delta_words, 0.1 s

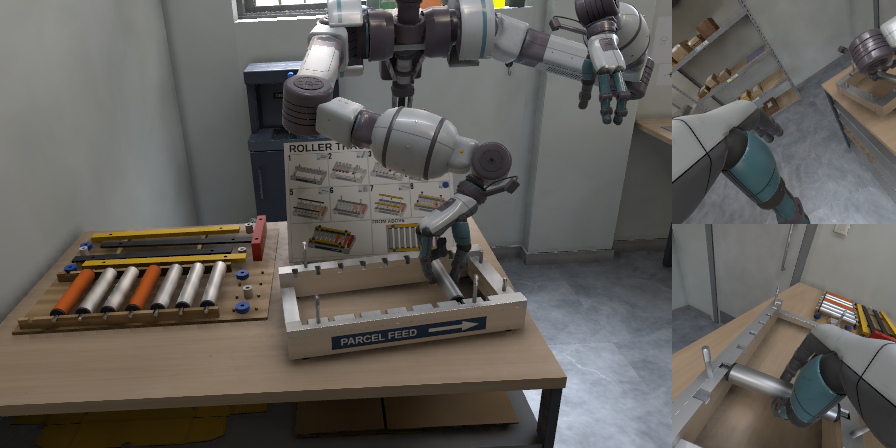R 194 589 1009, 0 96 -29, -99 -5 -16, 13, tips 22 35 153, 23 81 155, 9 56 79. L 601 332 1311, 0 100 0, -4 0 100, 119, tips 21 14 152, 30 -130 154, 6 -130 154. Base. Camera 1512, -2 42 91, 100 5 0

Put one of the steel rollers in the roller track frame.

R down 2 away 1 tipaway 0 close 13t503521494i503479494m500500500 L right 0t500500500i500500500 B500500500
